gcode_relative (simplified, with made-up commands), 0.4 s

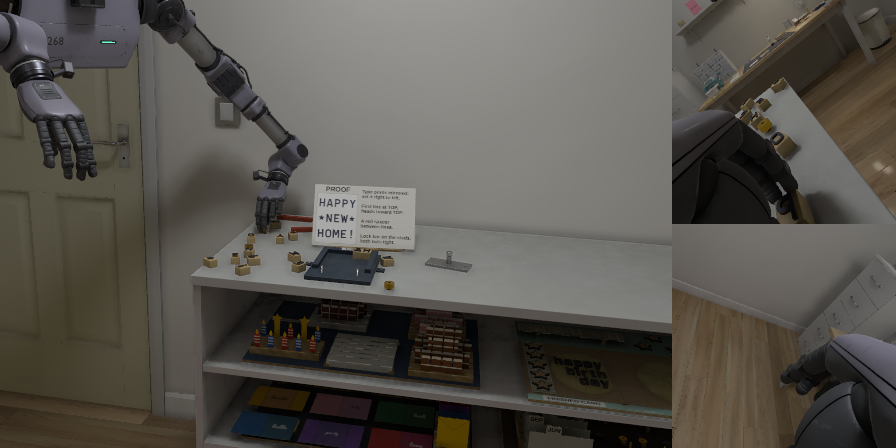R 430 -247 345, 0 0 -100, 100 0 0, 96, tips 15 -12 123, 26 105 124, 5 106 125, -16 106 122, -40 102 103. L 66 555 21, 11 -20 -97, -48 85 -23, 29, tips 15 -24 125, 22 -68 126, 5 -68 126, -11 -40 66, -27 -37 59. Base. Camera 1466 -809 558, -61 75 -26, 77 64 4

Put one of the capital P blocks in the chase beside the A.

T2 G91 G1 X12.1 Y0.5 Z7.0 A0.5 B0.2 C0.5 S12.8
T2 M100 (thumb) 0.9 -7.3 -1.7
T2 M100 (index) 0.7 1.6 -0.5
T2 M100 (middle) 0.0 1.3 -1.1
T2 M100 (ring) 0.2 -0.4 -2.4
T2 M100 (little) 0.4 0.2 -1.3
